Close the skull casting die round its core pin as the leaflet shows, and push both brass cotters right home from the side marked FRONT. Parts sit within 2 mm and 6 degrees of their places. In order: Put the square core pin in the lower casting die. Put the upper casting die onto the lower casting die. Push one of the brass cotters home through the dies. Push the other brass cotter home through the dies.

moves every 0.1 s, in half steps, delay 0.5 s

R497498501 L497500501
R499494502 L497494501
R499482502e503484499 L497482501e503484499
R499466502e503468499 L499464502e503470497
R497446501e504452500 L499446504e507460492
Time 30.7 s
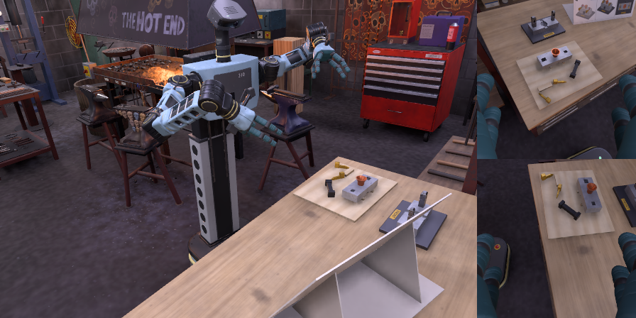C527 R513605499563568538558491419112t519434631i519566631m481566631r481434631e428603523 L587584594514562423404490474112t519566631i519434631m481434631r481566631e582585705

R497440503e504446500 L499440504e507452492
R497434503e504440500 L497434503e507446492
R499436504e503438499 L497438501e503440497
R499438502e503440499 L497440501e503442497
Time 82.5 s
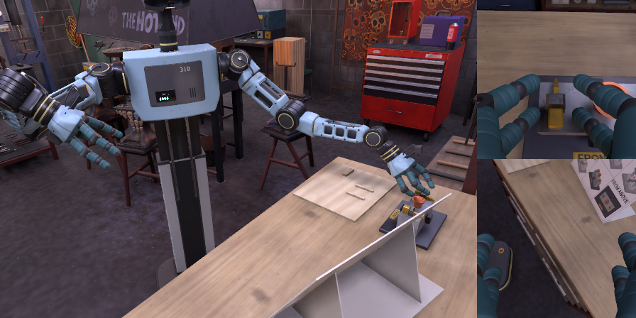C527 R424580429572568515527491404112t519434631i519566631m481566631r481434631e351579480 L638652481557564449433500425029t519523631i519477631m481476631r481524631e543611553

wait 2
L497474503t500513500i500487500m500489500r500512500
L494446504t500515500i500485500m500486500r500514500
L487408510m500488500
L476386516r500507500e500512526
L462380526e497518535
L448388533
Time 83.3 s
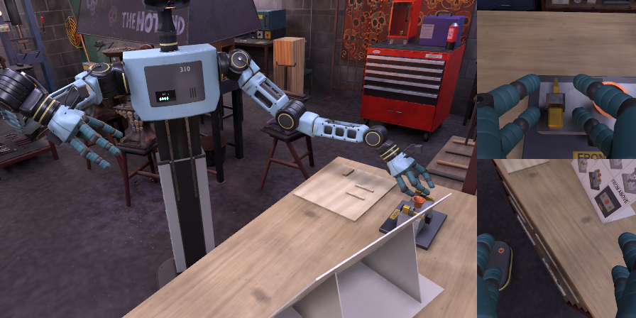C527 R424580429572568515527491404112t519434631i519566631m481566631r481434631e351579480 L637652482557564449433500425033t519525631i519475631m481474631r481526631e542611553

L448410533
L456432530
L471460519
hold
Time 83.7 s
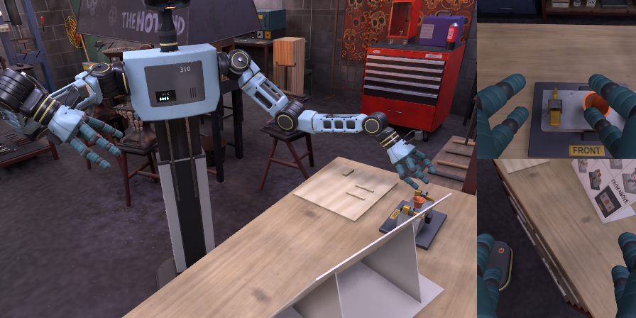C527 R424580429572568515528492404112t519434631i519566631m481566631r481434631e351579480 L634634484558564449433500425059t519538631i519463631m481463631r481538631e542613557

hold
hold
hold
hold
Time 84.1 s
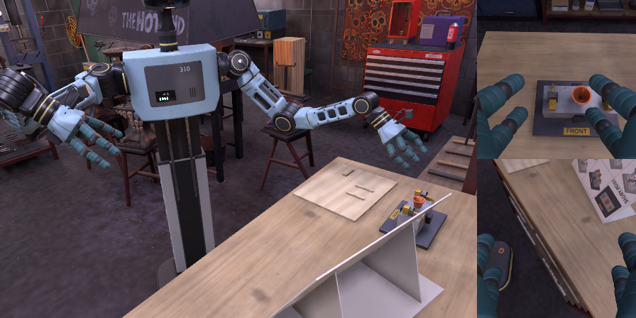C527 R424580429572568515528491404112t519434631i519566631m481566631r481434631e351579480 L627624488558564449433500425059t519538631i519463631m481463631r481538631e540617562

hold
hold
hold
hold
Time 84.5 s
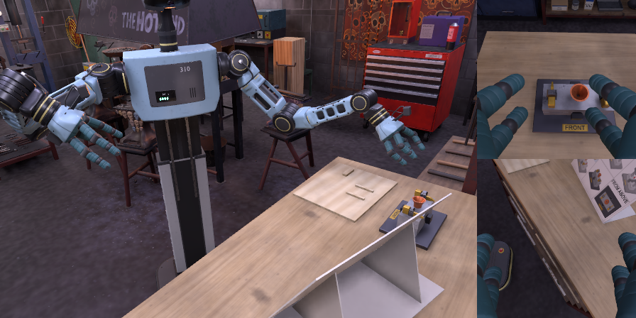C527 R424580429572568515527491404112t519434631i519566631m481566631r481434631e351579480 L627624488557564449433500425059t519538631i519463631m481463631r481538631e540617562

hold
hold
hold
hold
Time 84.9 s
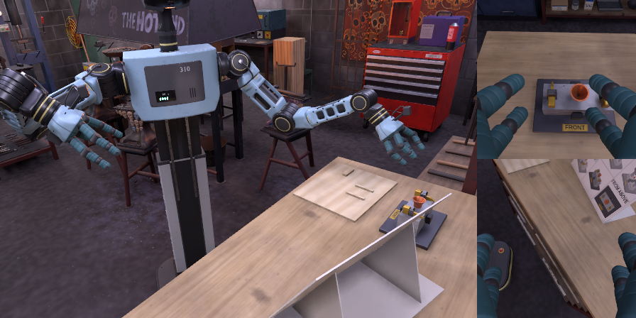C527 R424580429572568515527491404112t519434631i519566631m481566631r481434631e351579480 L627624488557564449433500425059t519538631i519463631m481463631r481538631e540617562

hold
hold
hold
hold
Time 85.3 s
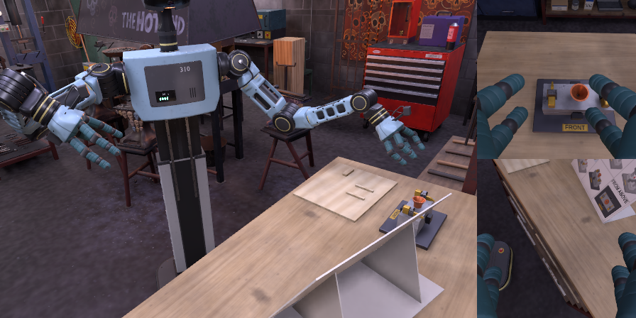C527 R424580429572568515527491404112t519434631i519566631m481566631r481434631e351579480 L627624488557564449433500425059t519538631i519463631m481463631r481538631e540617562

done
